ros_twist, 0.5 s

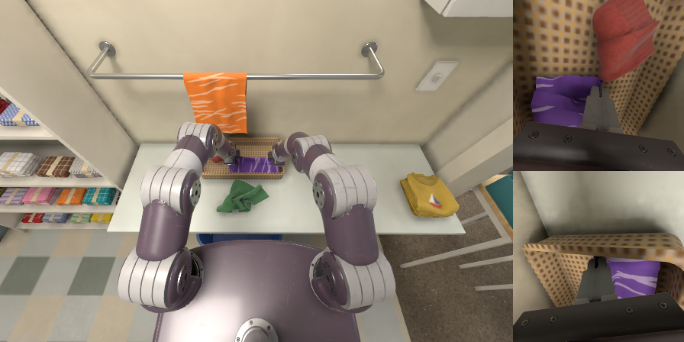R 614 -90 43, 44 8 -89, -90 -1 -44, 3. L 621 115 48, 46 -6 -89, 89 1 46, 2. Base. Head 0 57. Camera 14 0 877, 54 0 -84, 0 -100 0

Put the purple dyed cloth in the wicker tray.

right_twist: {linear: {x: 0.009, y: 0.000, z: -0.026}, angular: {x: 0.00, y: -0.02, z: 0.00}}
right_gripper: {position: 0.003}
left_twist: {linear: {x: 0.008, y: 0.000, z: -0.026}, angular: {x: 0.00, y: -0.03, z: 0.00}}
left_gripper: {position: 0.003}
cmd_vel: {linear: {x: 0.000, y: 0.000}, angular: {z: 0.000}}
head: {pan: 0.00, tilt: 0.00}
